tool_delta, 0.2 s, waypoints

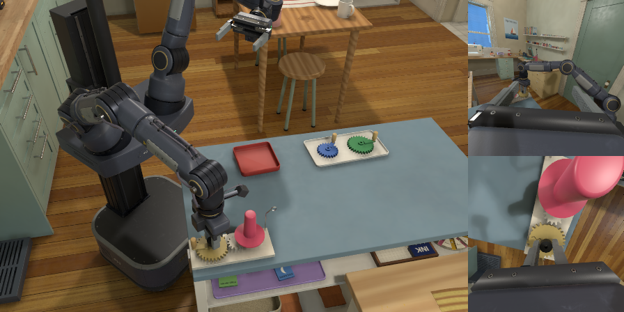R -63 871 631, 0 100 0, 52 0 -85, 25. L 5 547 1086, -48 7 -87, -88 -4 48, 110. Base. Camera 1786, -1 68 74, 100 1 0

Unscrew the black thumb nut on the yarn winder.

R501500500500501407476 L500500500500500500500 B500500500
